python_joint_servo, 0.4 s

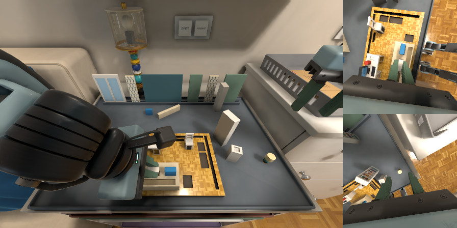R joints 157 63 -98 112 -67 105 70, 434 -322 201, 0 0 -100, -32 -95 0, 45. L joints -36 146 86 142 -90 67 18, 336 44 93, 19 -32 -93, -98 2 -20, 11. Torso joints 319. Base. Head 0 45. Camera 223 0 392, 71 0 -71, 0 -100 0
right.servo_j([2.745, 1.094, -1.714, 1.955, -1.162, 1.828, 1.217])
right.gripper.move(0.045)
left.servo_j([-0.628, 2.554, 1.495, 2.473, -1.573, 1.165, 0.313])
left.gripper.move(0.011)
torso.move(0.319)
base.move(0.000, 0.000, 0.000)
head.move(0.000, 0.787)

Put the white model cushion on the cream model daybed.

right.servo_j([2.744, 1.095, -1.715, 1.955, -1.162, 1.827, 1.217])
left.servo_j([-0.660, 2.551, 1.504, 2.478, -1.598, 1.178, 0.321])
left.gripper.move(0.008)
